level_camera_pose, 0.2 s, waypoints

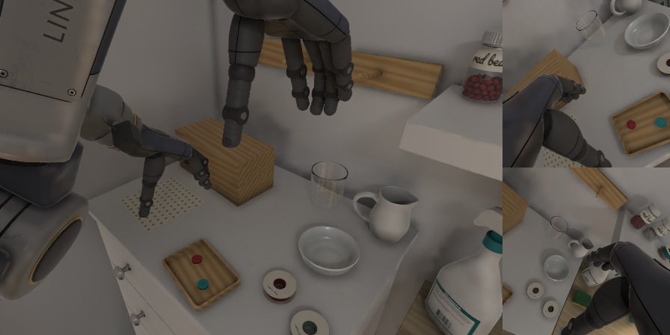R 23 115 286, 0 100 0, 68 0 73, 96, tips 15 -12 123, 21 106 124, 4 106 125, -13 107 122, -28 104 102. L -127 311 416, 0 100 0, -74 0 -67, 96, tips 15 12 123, 21 -106 124, 4 -106 125, -13 -107 122, -28 -104 102. Camera 453, 0 52 85, 100 0 0
R506529322500600500568500573096t500500500i500500500m500500500r500500500l500500500 L468578354500600500426500433096t500500500i500500500m500500500r500500500l500500500

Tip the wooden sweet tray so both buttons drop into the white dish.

R506529321500600500568500573096 L472588348500600500424500436096
